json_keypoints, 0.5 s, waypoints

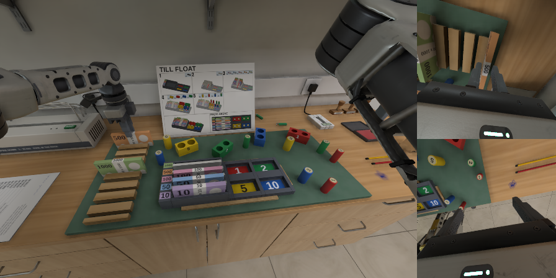R 381 -527 221, 0 0 -100, 0 -100 0, 110. L 611 224 90, 0 0 -100, 100 -1 0, 23. Base. Camera 124 -11 435, 76 -10 -65, -13 -99 0
{"right": {"points": [381.1, -527.1, 341.4, 381.1, -462.1, 221.4, 381.1, -592.1, 221.4]}, "left": {"points": [611.2, 223.8, 209.6, 632.6, 223.9, 89.6, 589.4, 224.4, 89.6]}, "base": [0.0, 0.0, 0.000]}

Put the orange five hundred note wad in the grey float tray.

{"right": {"points": [381.0, -527.1, 341.4, 381.0, -462.1, 221.4, 381.0, -592.1, 221.4]}, "left": {"points": [610.7, 223.9, 204.9, 620.7, 224.1, 84.9, 600.5, 224.3, 84.9]}, "base": [-0.2, 0.0, 0.000]}
